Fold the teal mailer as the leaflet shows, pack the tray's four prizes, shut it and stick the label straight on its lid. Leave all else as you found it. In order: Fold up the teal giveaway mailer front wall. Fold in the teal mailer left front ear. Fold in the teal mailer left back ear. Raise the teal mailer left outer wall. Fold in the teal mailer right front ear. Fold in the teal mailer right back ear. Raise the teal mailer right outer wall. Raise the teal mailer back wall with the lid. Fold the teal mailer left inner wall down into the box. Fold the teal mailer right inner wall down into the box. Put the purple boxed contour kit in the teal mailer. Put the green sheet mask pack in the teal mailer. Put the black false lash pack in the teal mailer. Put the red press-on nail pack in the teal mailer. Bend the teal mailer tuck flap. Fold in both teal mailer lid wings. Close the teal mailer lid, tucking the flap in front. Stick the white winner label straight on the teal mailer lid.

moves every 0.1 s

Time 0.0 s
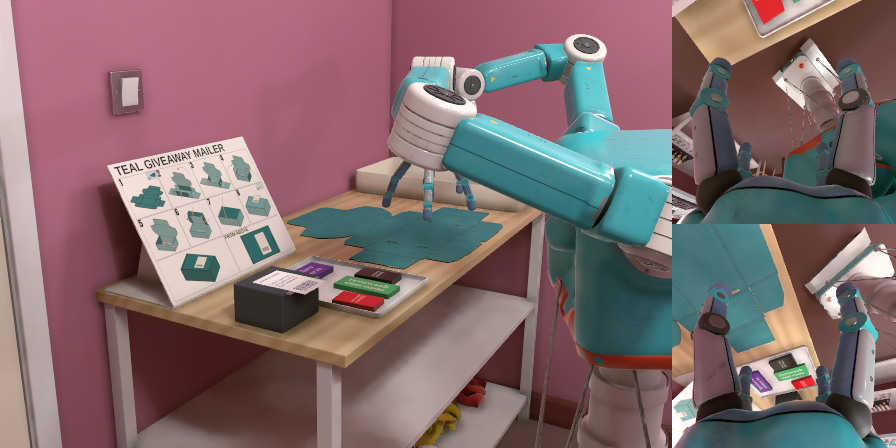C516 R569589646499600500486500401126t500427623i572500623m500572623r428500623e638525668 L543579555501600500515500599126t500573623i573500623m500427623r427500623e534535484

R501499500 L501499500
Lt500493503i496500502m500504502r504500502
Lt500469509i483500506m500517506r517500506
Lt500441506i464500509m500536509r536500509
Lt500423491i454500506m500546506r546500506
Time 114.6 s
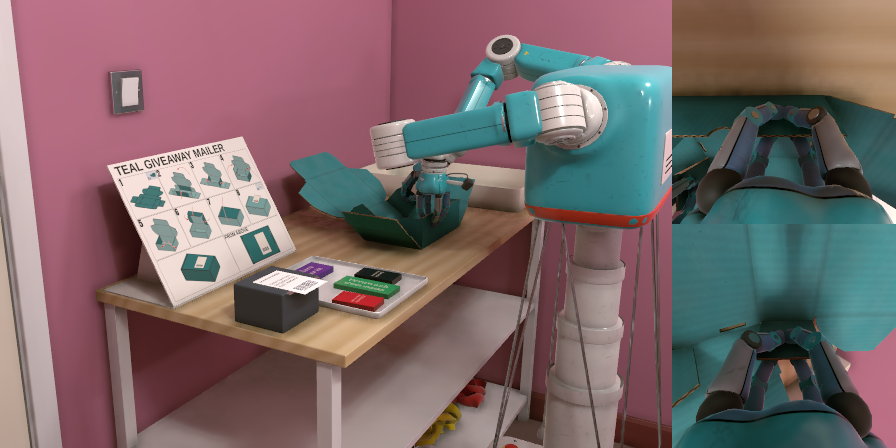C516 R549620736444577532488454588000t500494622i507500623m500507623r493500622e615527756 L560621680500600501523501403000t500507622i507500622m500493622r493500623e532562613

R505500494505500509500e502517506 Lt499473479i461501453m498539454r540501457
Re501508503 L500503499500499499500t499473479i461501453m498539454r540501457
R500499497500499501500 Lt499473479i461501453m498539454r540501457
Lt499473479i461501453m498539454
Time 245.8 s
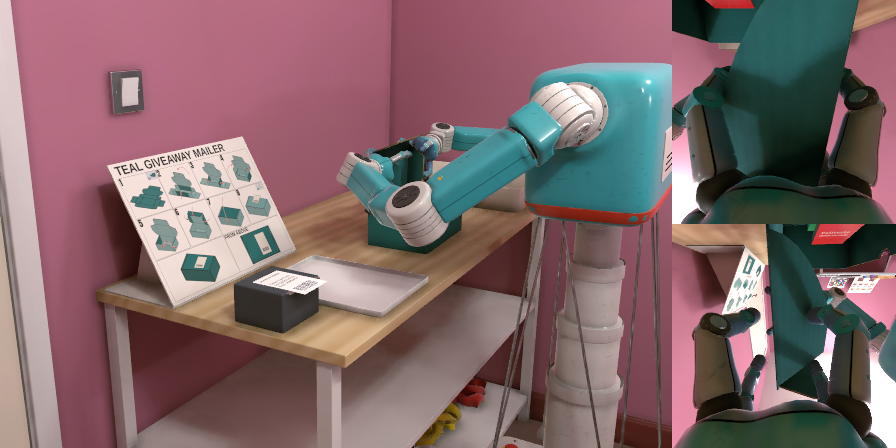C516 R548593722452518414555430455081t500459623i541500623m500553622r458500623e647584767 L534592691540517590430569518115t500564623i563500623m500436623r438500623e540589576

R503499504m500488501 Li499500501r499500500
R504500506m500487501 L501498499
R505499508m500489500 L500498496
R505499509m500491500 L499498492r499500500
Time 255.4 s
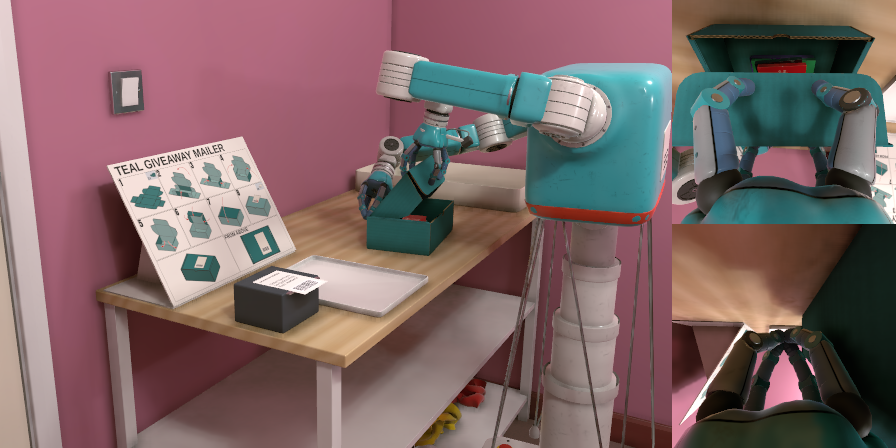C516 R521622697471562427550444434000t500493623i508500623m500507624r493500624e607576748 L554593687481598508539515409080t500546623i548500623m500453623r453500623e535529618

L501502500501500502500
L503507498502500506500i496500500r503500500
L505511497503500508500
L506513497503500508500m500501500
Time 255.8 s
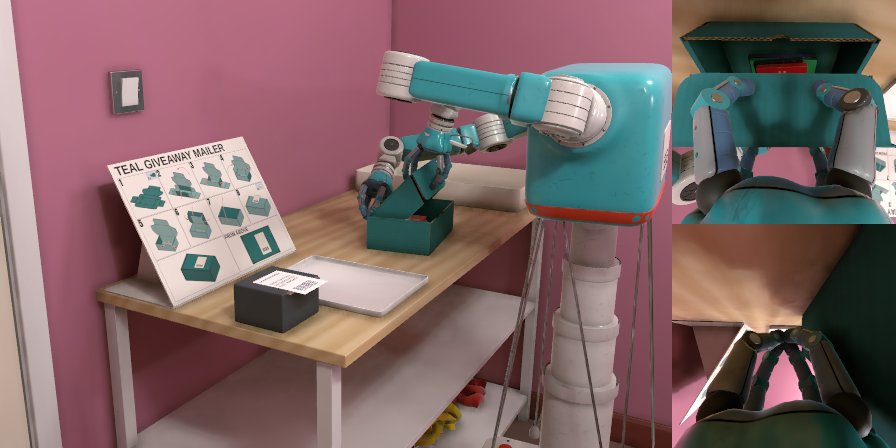C516 R521622697471562427550444434000t500493623i508500623m500507623r493500623e607576748 L556596687474596511538520410080t500546623i548500623m500453624r453500623e535530619

L505513498503500509500
Rm500495497 L505513498503500510500i496500500
Rt500503498 L505512498504500510500i496500500
Rr506500497 L504512498504500510500r502500501
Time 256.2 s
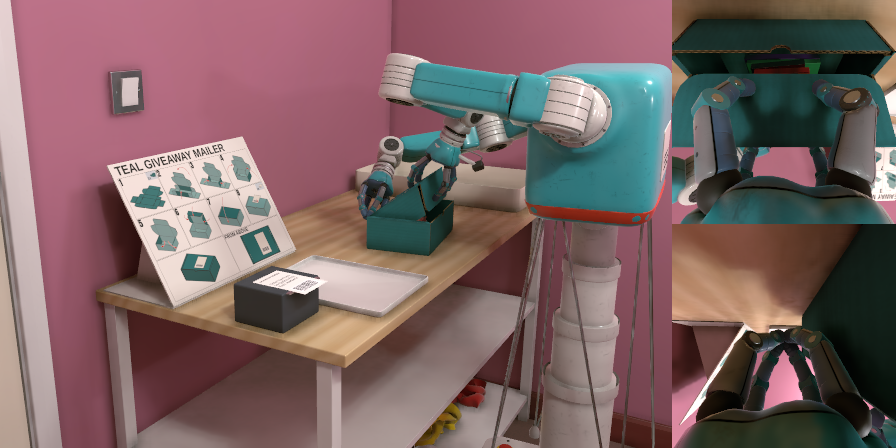C516 R521622697471562427550444434000t500493623i508500623m500507623r493500623e607576748 L558602686461591516534530411080t500547623i547500623m500453624r454500623e537531622

L503512498503499508500i496500500
L503510499502499506500m500501499
L504508498499500500500i496500500r502500500
L506506497496500491500e497503495
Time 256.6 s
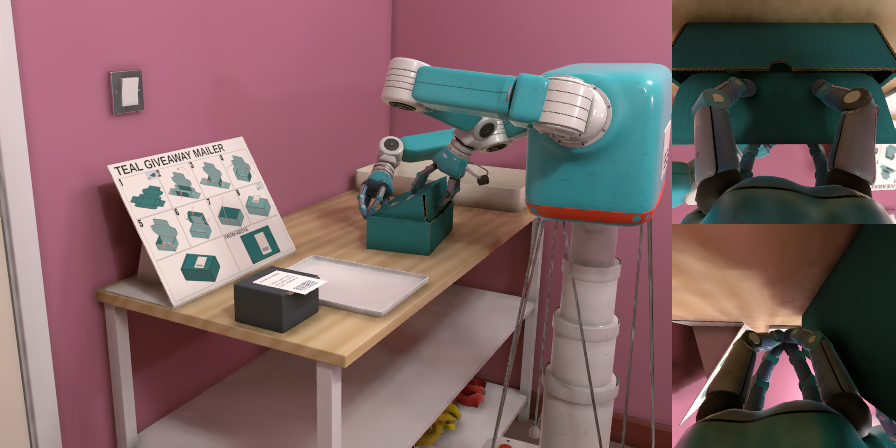C516 R521622697472562427550444434001t500493623i508500623m500507623r493500623e607576748 L560606685454587518532535412081t500547623i547500623m500453623r453500624e538534625

L507503497494499485500
L507501497494499483500
L508501496494500482500i501500500
L509502496493500483500i503500500
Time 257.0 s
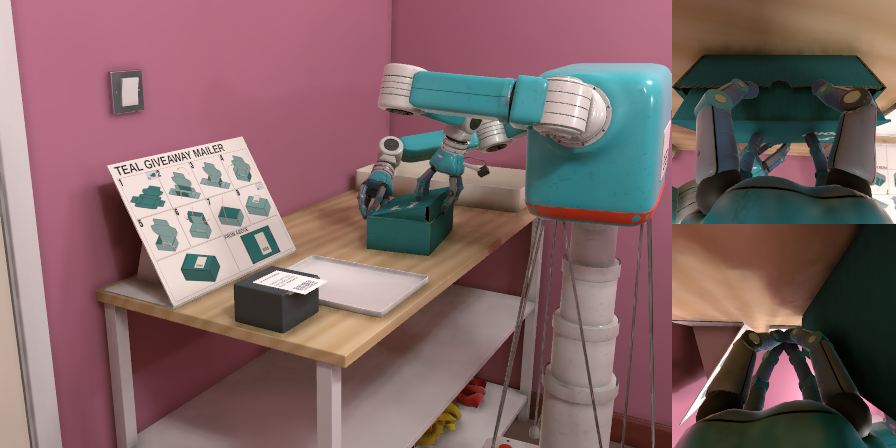C516 R521622697472562427550444434001t500493623i508500623m500507623r493500623e607576748 L563608684477597509539518409080t500547623i544500623m500453623r453500623e535536621

L508503497494500484500
Rr505500497 L507505498495500484500m500500501
R499499500 L506507498496500488500
R496499500 L505508498498500494500
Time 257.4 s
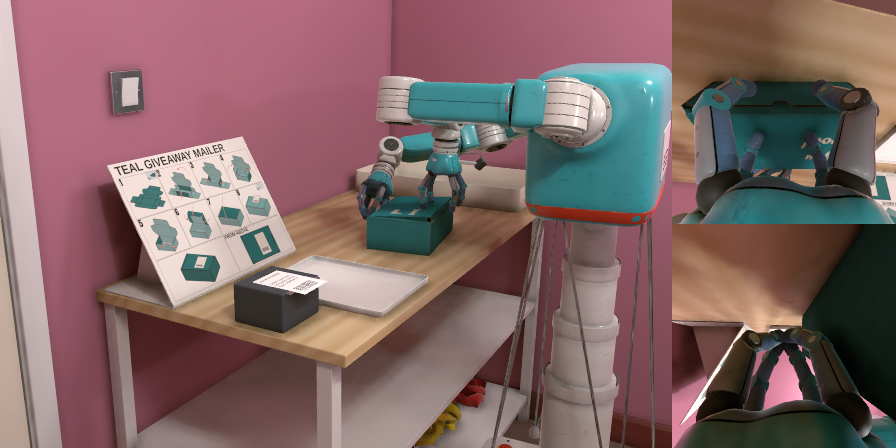C516 R521622697472562427550444434001t500493623i508500623m500507623r492500623e607576747 L566611682499600501541501409080t500547623i546500623m500453623r454500623e534542619

R494498501m500495497 L504507498
R494498502 L502506499
R495498502 L501504499m500501500r499500500
hold
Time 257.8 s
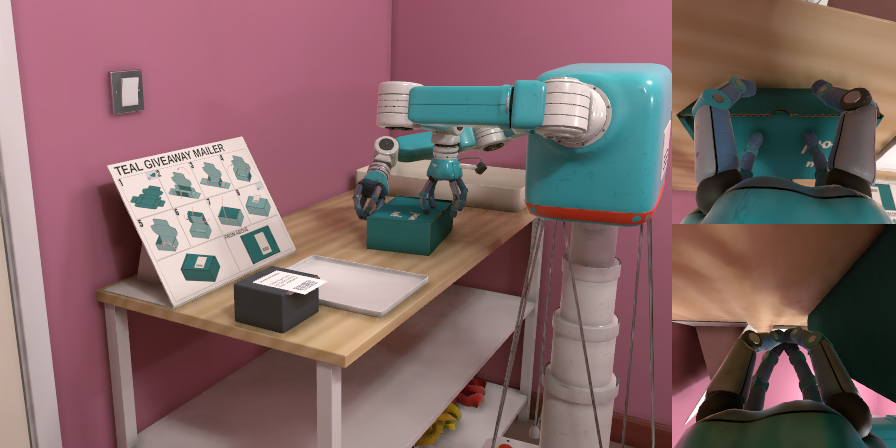C516 R518622698472562426551444434001t500493623i508500623m500507623r492500623e604575744 L567613682500600500541500409081t500547623i546500623m500452623r455500623e534544619

Rt500503498i495500497 Lr498500500
Lm500502500
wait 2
Rt500501500i497500500m500501500r499500500 Lr497500500
R501494500t500501500e501501496 L500496500e501501500
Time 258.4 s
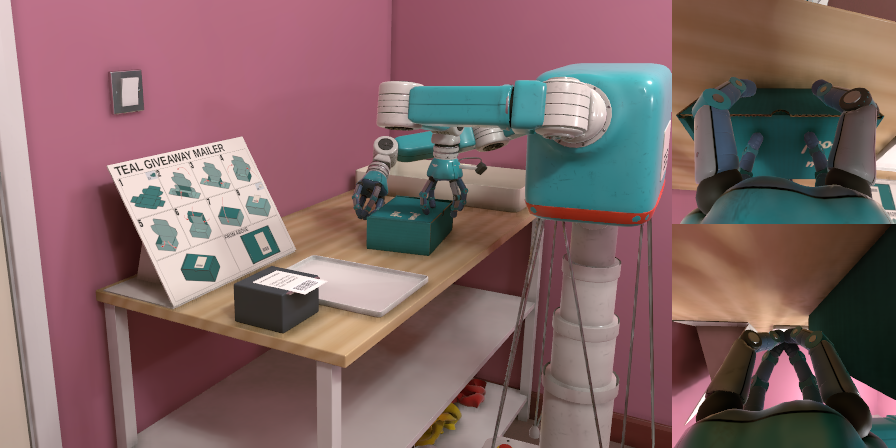C516 R518622698472562427550444434001t500493623i508500623m500507623r492500623e604575744 L567613682500600501541500409081t500547623i546500623m500452623r455500623e534544619

R501486500t500501500e502499492 L500488500m500503500e501500499
R501479499e502493490 L501480499m500501500r499500500e501496497
R501475499e502489491 L501474499500500501500r501500500e501492497
R501473499t500501499m500501500r499500500e501487492 L501473500m500499500e501490498
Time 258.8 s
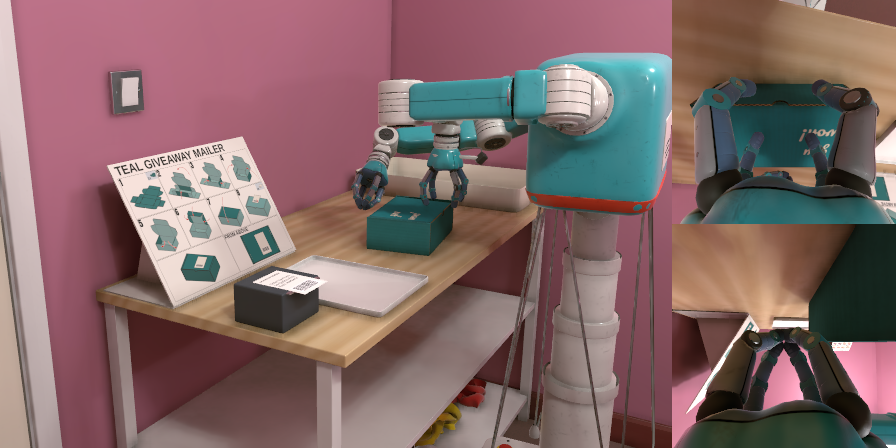C516 R518613698471562427550445434003t500492623i508500624m500509623r491500623e605572740 L567605682500600500541500409079t500547623i546500623m500454623r452500623e534542618

R501477500t500500497i494500496m500499497r502500497e501485493 L501477500e502490498
R501479499t500501497e500483493 L500479500e502489498
R501478499t500501498m500498497e500483493 L500478499e502488498
R501478499e500483493 L501478499e502488499
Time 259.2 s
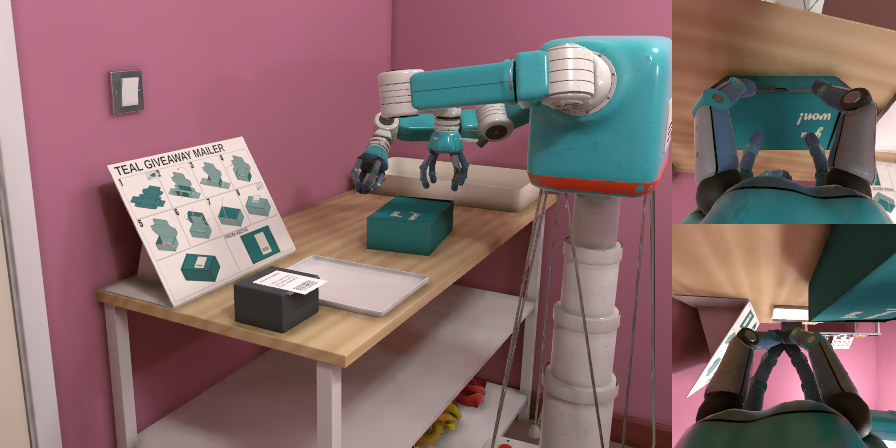C516 R518605698471562427550444434004t500492621i506500623m500509622r492500621e606565738 L567597682500600500541500409080t500547623i546500623m500454623r453500623e535537617

R501478499m500498499e500483493 L502479499e502490499
R501482500e500483492 L501481500500500500500e503492499
R501489500e499487491 L501489500e503498499
Re499495494 Le502503499
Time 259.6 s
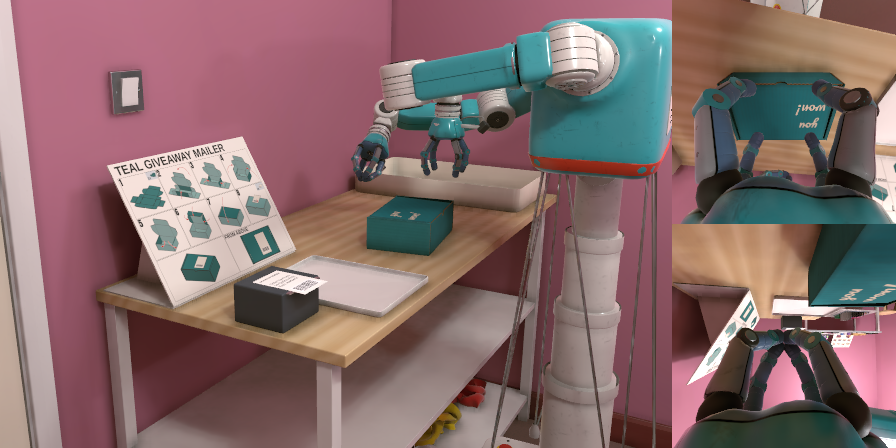C516 R518597698471561427550444434004t500491621i506500623m500509621r492500621e605558734 L567589682500600500541500409080t500547623i546500623m500454623r453500623e536533616

R501499499
hold
hold
hold
hold
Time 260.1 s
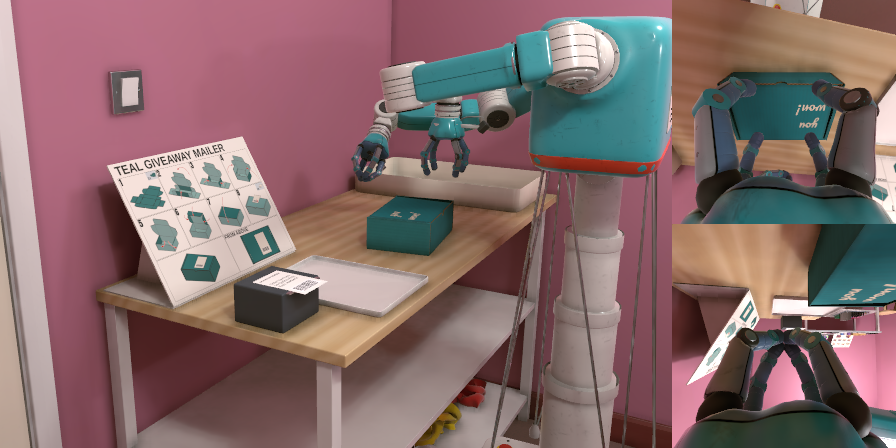C516 R518597698472562427550444434004t500491621i506500623m500509621r492500621e606558733 L567589682500600500541500409080t500547623i546500623m500454623r453500623e536534616

hold
hold
hold
hold
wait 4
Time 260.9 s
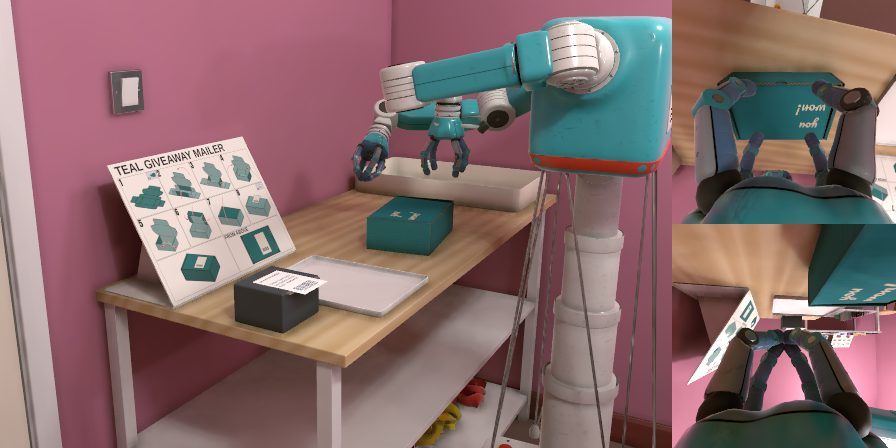C516 R518597698471562427550444434004t500491621i506500623m500509621r492500621e606558734 L567589682500600500541500409080t500547623i546500623m500454623r453500623e536534616

hold
hold
hold
hold
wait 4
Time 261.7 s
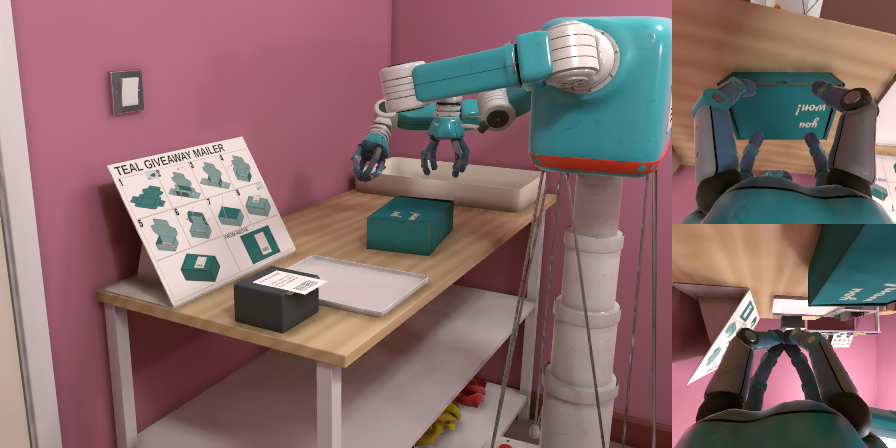C516 R518597698471562427550444434004t500491621i506500623m500509621r492500621e606558734 L567589682500600500541500409080t500547623i546500623m500454623r453500623e536534616

hold
hold
hold
hold
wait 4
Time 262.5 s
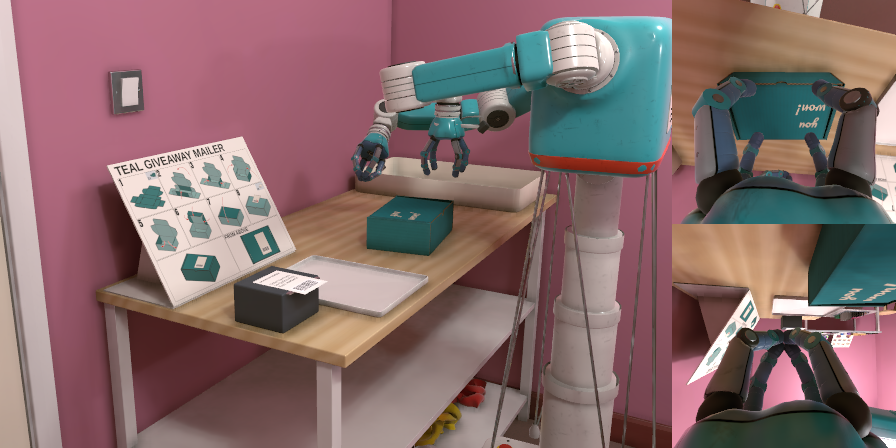C516 R518597698471562427550444434004t500491621i506500623m500509621r492500621e606558734 L567589682500600500541500409080t500547623i546500623m500454623r453500623e536534616

hold
hold
hold
hold
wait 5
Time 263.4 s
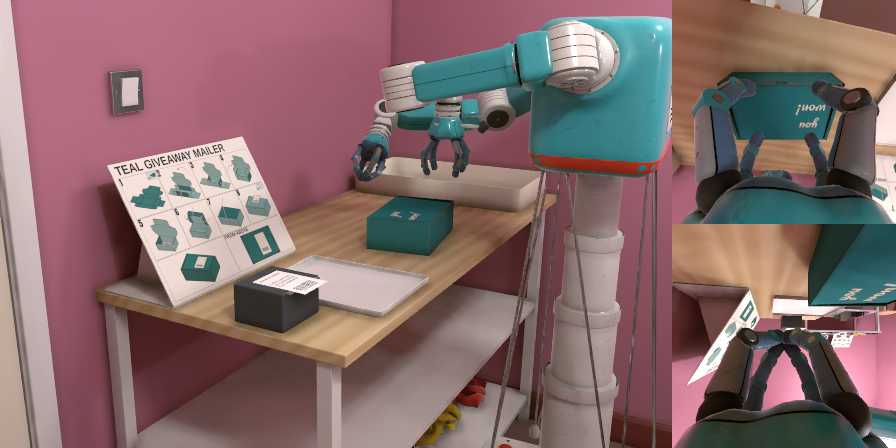C516 R518597698471562427550444434004t500491621i506500623m500509621r492500621e606558734 L567589682500600500541500409080t500547623i546500623m500454623r453500623e536534616

hold
hold
hold
hold
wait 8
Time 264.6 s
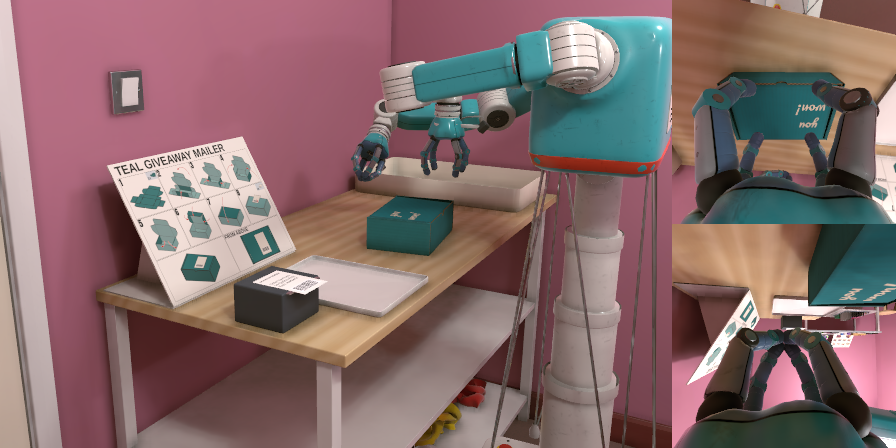C516 R518597698471562427550444434004t500491621i506500623m500509621r492500621e606558734 L567589682500600500541500409080t500547623i546500623m500454623r453500623e536534616

hold
hold
hold
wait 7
R504496508t500500499i496500498m500499500r500500499 L496499491499504501500t500494500i494500500m500506500r506500500
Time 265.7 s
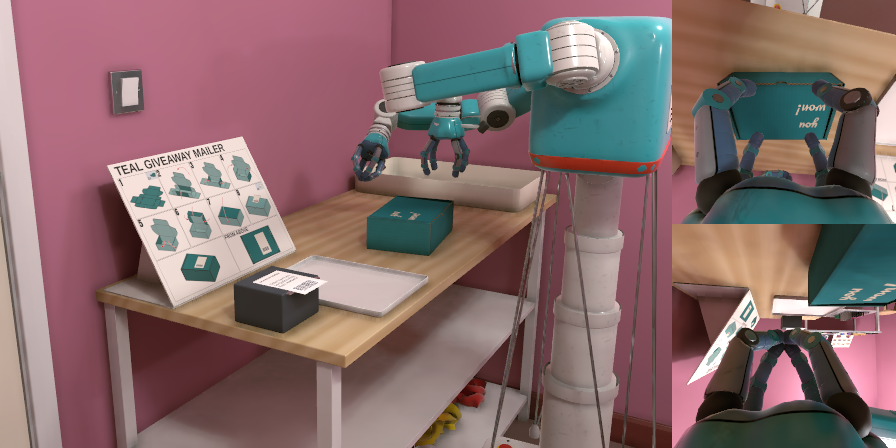C516 R518597698472562426550444434004t500491621i506500623m500509621r492500621e606558734 L567589682500600500540500408079t500546623i546500623m500454623r453500623e536534616

R507494516t500495501i503500500m500505501r494500501 L491500483499509502500t500488500i488500500m500512500r512500500
R510493524t500486502i513500501m500514502r486500502 L487500476499513504500t500488500i488500500m500512500r512500500
R514492529t500483501i518500500m500518501r483500502 L485500471499515505500t500488500i488500500m500512500r512500500
R518491534502500499500m500514501 L483500469499516505500t500488500i488500500m500512500r512500500
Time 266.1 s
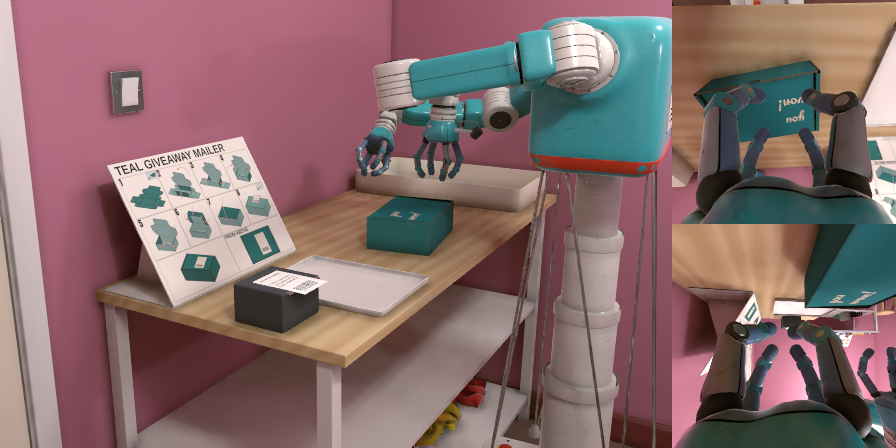C516 R523594710472562427550445434031t500477623i518500623m500522623r479500623e609560740 L560589671493600499520501402052t500532623i533500623m500467623r466500623e533532607

R521490536504500498500t500494500i510500500m500507500 L483501469498517505500t500496499i494500499m500506499r506500499
R527492529508499497500t500499500r497500500 L483501468498517505500t500485494i478500492m500522492r522500492
R531495521513499495500r500500501 L483500468498517505500t500497500i496500500m500504500r505500500
R532498515515500494500t500501500m500499500r501500500 L482500468498517505500t500488496i485500494m500516494r516500494
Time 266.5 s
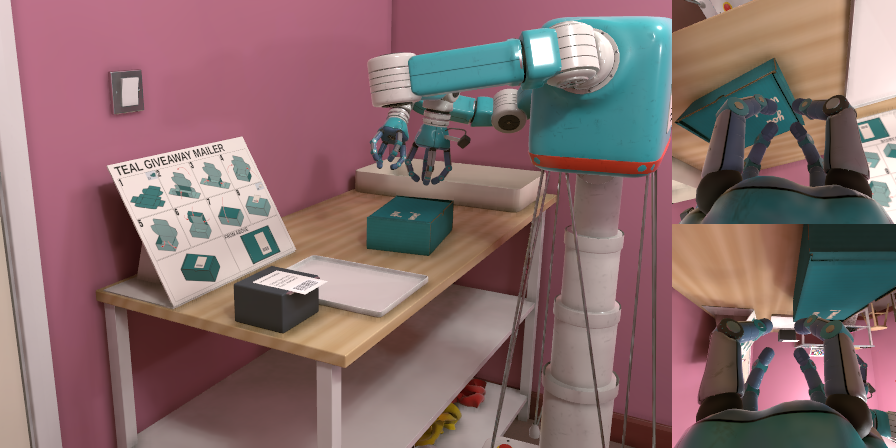C516 R534592723476574437547453426038t500474623i524500623m500526623r474500623e618562751 L552590657485599500494499400028t500522621i520500620m500480621r480500621e529529593

R531499511516500493500 L482501468499517505500t500504503i506500504m500494504r495500504
R528499509515500494500 L483501468499517505500
R526498509513499495500t500501500i499500500r501500500 L482500468498517505500i508500504m500492504r492500504
R523499507511499495500m500499500 L482500469498517505500m500496501
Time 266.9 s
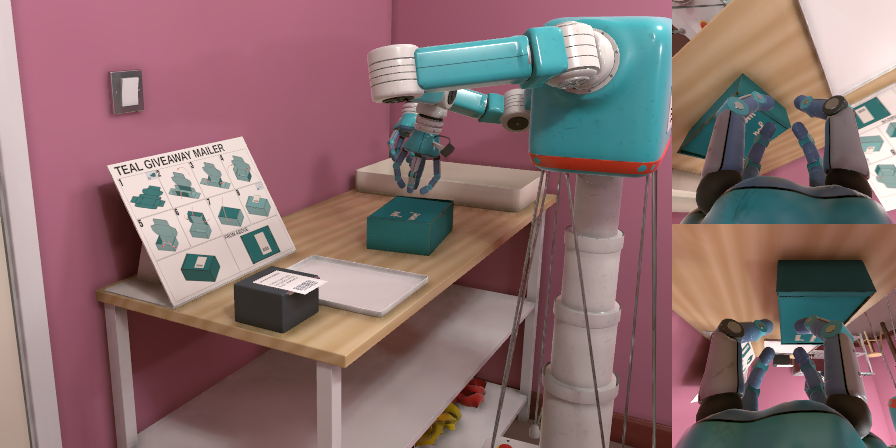C516 R545592727481586453544465417037t500475623i525500623m500525623r475500623e626563758 L544591645479598502471496404034t500524623i523500623m500477623r477500623e528525577

R517499506509500496500 L482501469498517505500r498500500
R509499503r501500500 L482501468499517505500
R503499500501500499500t500501501 L482501468499517505500
L483500469498517506500
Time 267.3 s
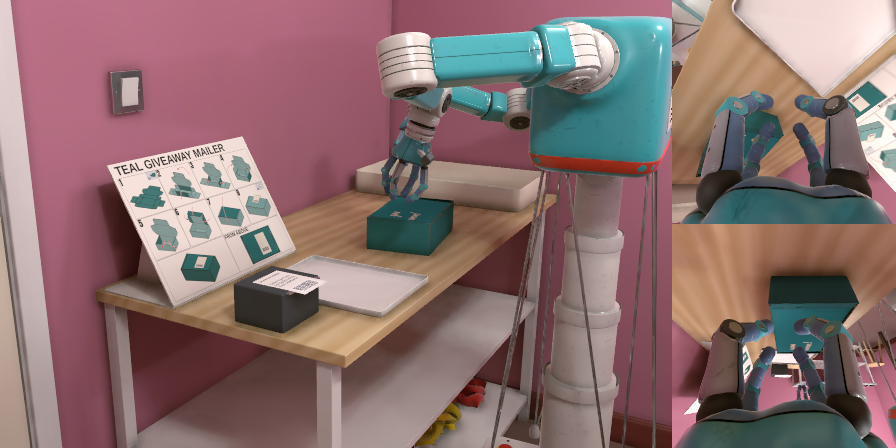C516 R550593729485591461543470415035t500476623i524500623m500524623r476500623e628562760 L535592629472596508445490417036t500525623i525500623m500475623r475500623e532520560

R501498500 L484501470497516506500
R501498500 L485502470496515507500
L486502471495515508500e513489474
L487502473495515508500e513490477
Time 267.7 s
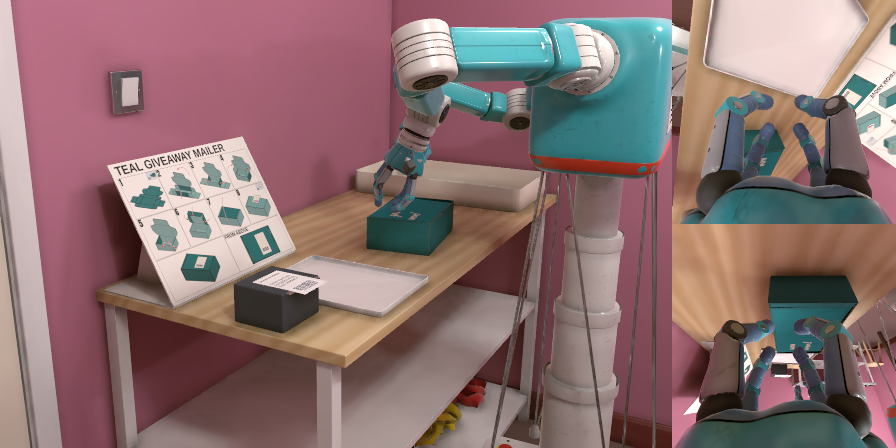C516 R550593729485591461543470415034t500477623i524500623m500524623r476500623e628563760 L528593617463592509429479433036t500525623i525500623m500475623r475500623e538516546

L488502473494514509500e513493480
L490503474494513510500
L491504474494513510500
L491503475493513510500
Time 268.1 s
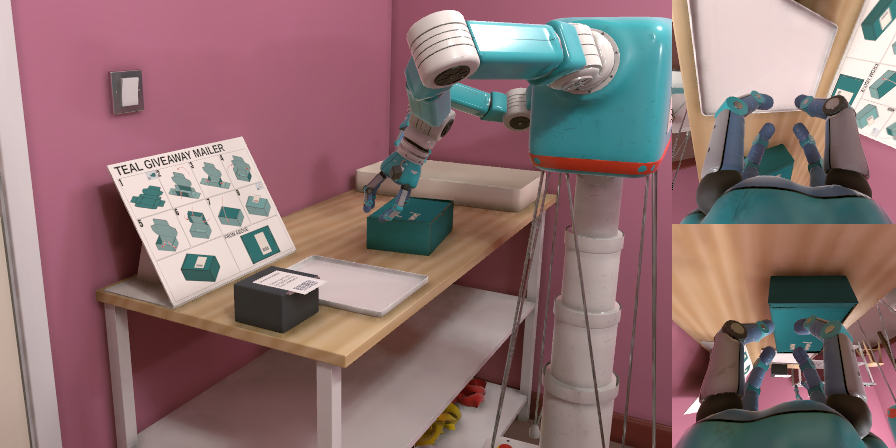C516 R550593729485591461543470415034t500477623i524500623m500524623r476500623e628562760 L522595605452587510421462452036t500525623i525500623m500475623r475500623e544513537

L492503478494512510500
L496501487496507506500
L500500495
hold
hold
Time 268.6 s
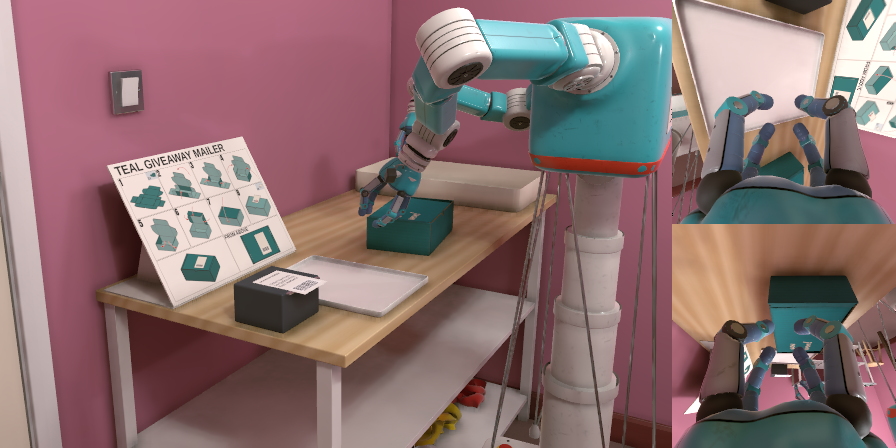C516 R550593729485591461543470415034t500477623i524500623m500524623r476500623e628562760 L521596600446584510420454461036t500525623i525500623m500475623r475500623e547513533

L497501490498505505500
L493502479495511510500
L492503475493513511500
L492504475493512510500
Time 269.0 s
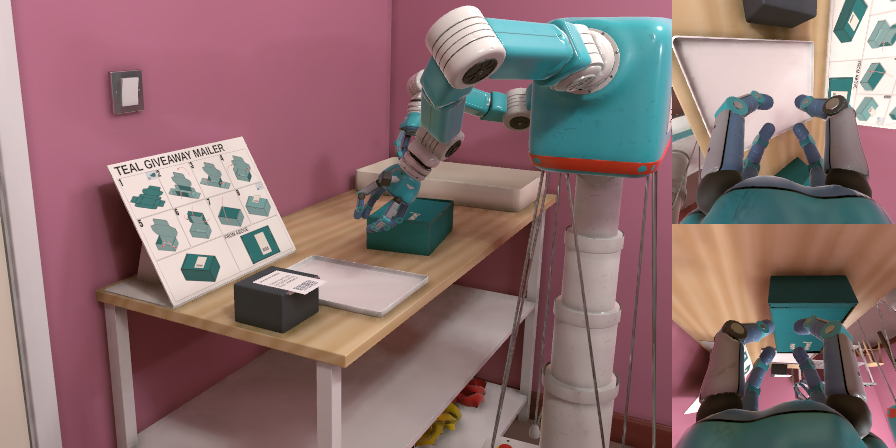C516 R550593729485591461543470415034t500477623i524500623m500524623r476500623e628562760 L518597593439578512422443475036t500525623i525500623m500475623r475500623e552512528

L492504476493512510500
L492503476493513511500
L492503475493513511500
L492503475494512511500
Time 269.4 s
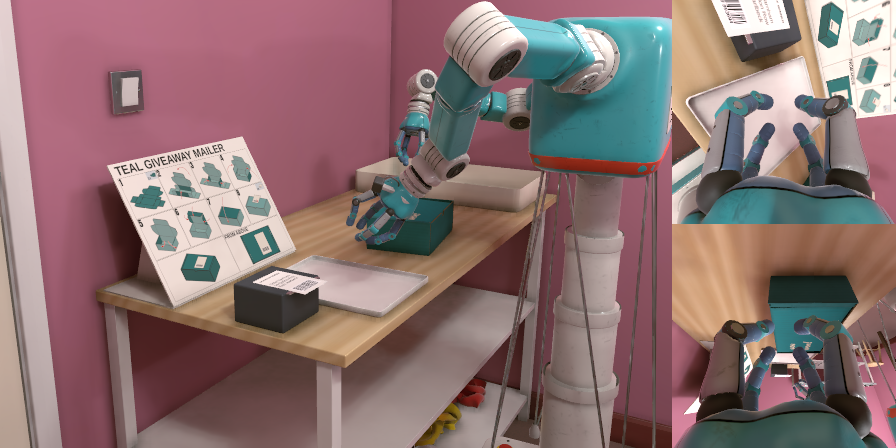C516 R550593729485591461543470415034t500477623i524500623m500524623r476500623e628562760 L514599584431570517428431493036t500525623i525500623m500475623r475500623e558510523

L493504476493512511500
L493505477493512511500
L493505478493512511500
L493505479492511512500
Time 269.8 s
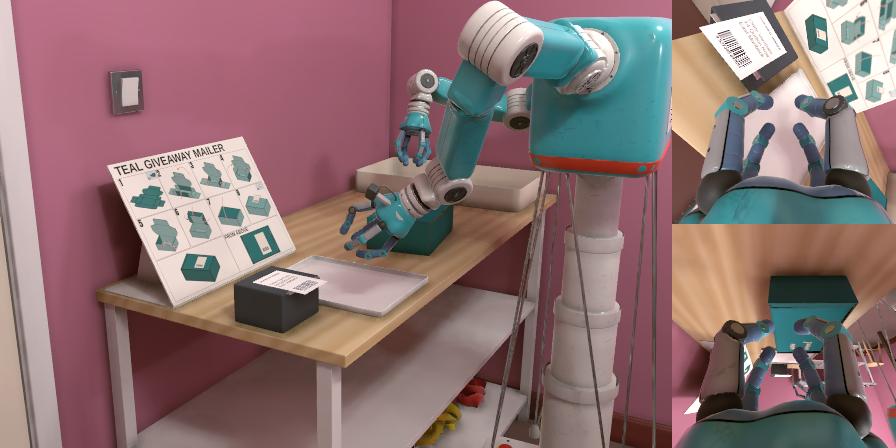C516 R550593729485591461543470415034t500477623i524500623m500524623r476500623e628562760 L510602573423559524443419515036t500525623i525500623m500475623r475500623e562510520

L494505480492511512500
L494506482493510512500
L494507484492510513500
L494507485492510513500
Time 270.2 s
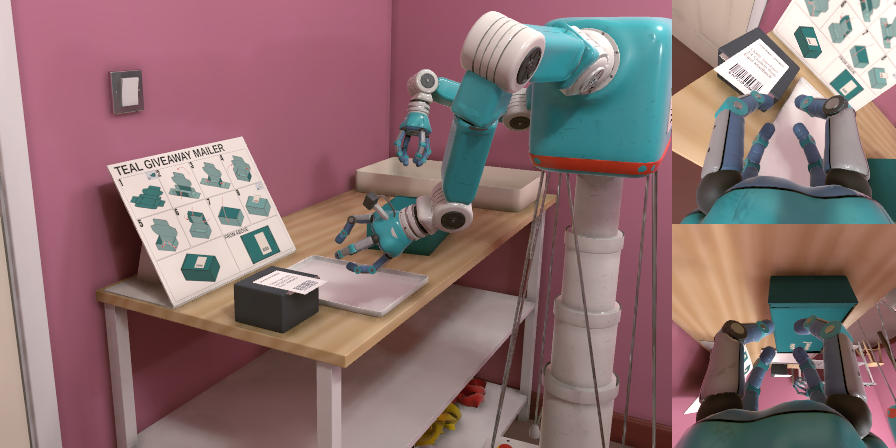C516 R550593729485591461543470415034t500477623i524500623m500524623r476500623e628562760 L507604566417548530461413531036t500525623i525500623m500475623r475500623e563514519

L494507485492509513500
L495508485492508514500e493515505
L495508487492508514500e492517506
L494508489492508514500e495518504
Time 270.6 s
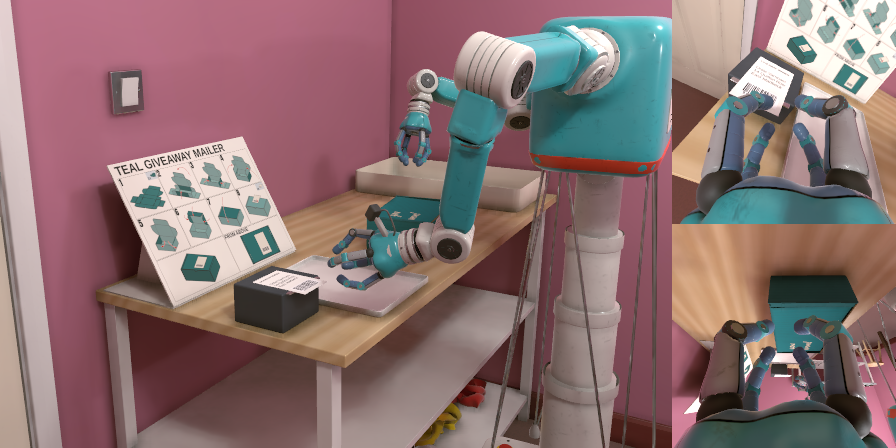C516 R550592729485591461543470415034t500477623i524500623m500524623r476500623e628562760 L504608559413533537488413548036t500525623i525500623m500475623r475500623e560521520

L495509488492507513500
L495508488492507514500
L495508488492507514500
L495509489492507514500
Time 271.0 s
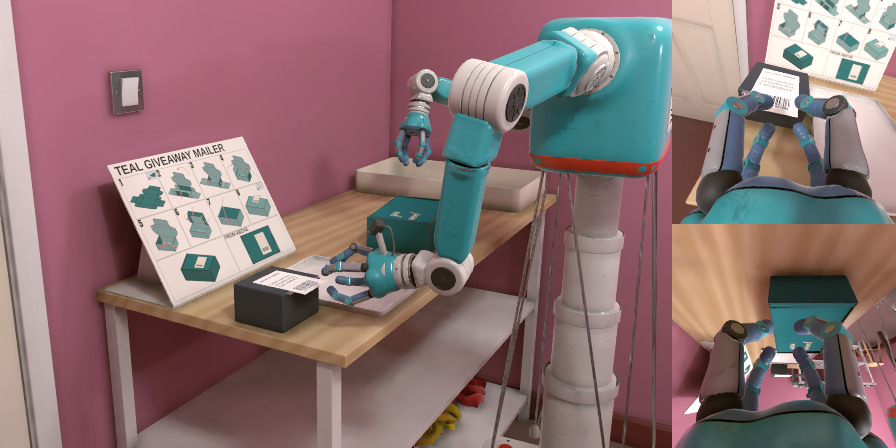C516 R550593729485591461543470415034t500477623i524500623m500524623r476500623e628562760 L501612554412519544511419558036t500525623i525500623m500475623r475500623e559530522

L494509489492508514500
L495507490493507512500
L497504494495504507500
L500500498498501503500
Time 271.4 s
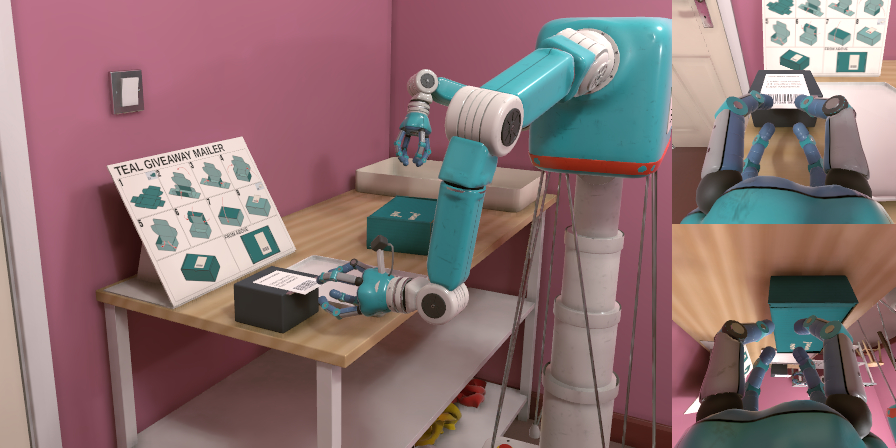C516 R550593729485591461543470415034t500477623i524500623m500524623r476500623e628562760 L499616550414509551530429564036t500525623i525500623m500475623r475500623e559539524

hold
hold
L496500503
L491501506
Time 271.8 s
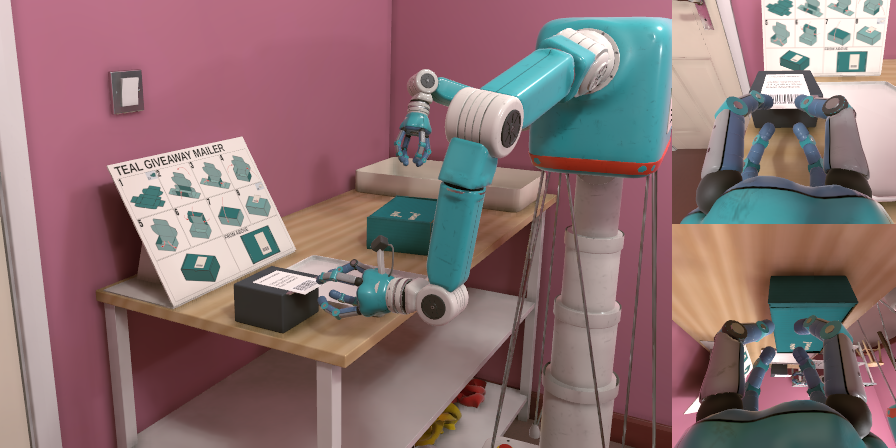C516 R550593729485591461543470415034t500477623i524500623m500524623r476500623e628562760 L499616550414509551531430564036t500525623i525500623m500475623r475500623e559539525

L489500508
L489499508
L491499506
L493499504
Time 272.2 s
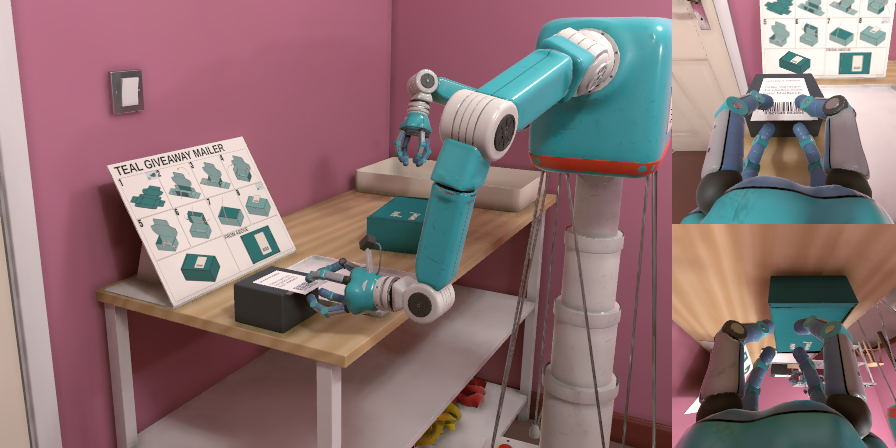C516 R550593729485591461543470415034t500477623i524500623m500524623r476500623e628562760 L494616554414509551531430564036t500525623i525500623m500475623r475500623e557541527

L496499502
hold
hold
Lt500495500i495500500m500504500r504500500
Lm500505500r505500500
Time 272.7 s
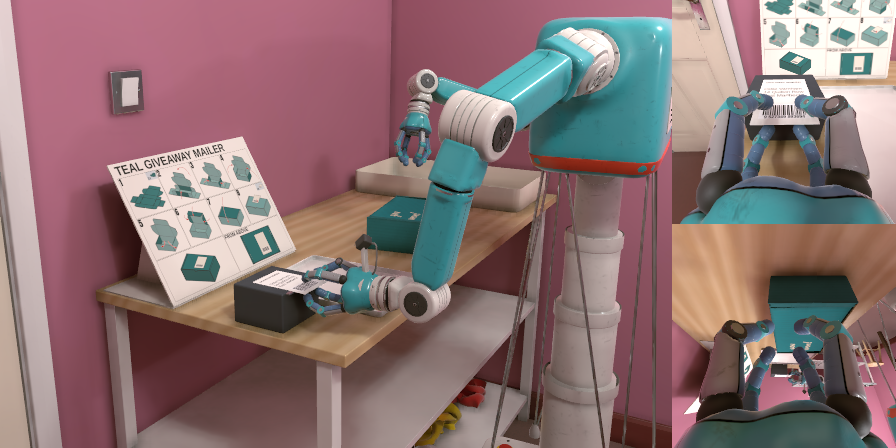C516 R550593729485591461543470415034t500477623i524500623m500524623r476500623e628562760 L493616554414509550531430564036t500525623i525500623m500475623r475500623e557541527

L500498500t500494500i494500500m500505500r505500500
Lt500495500i494500500m500505500r505500500
Lt500495500i494500500m500505500r505500500
Lt500495500i494500500m500505500r505500500
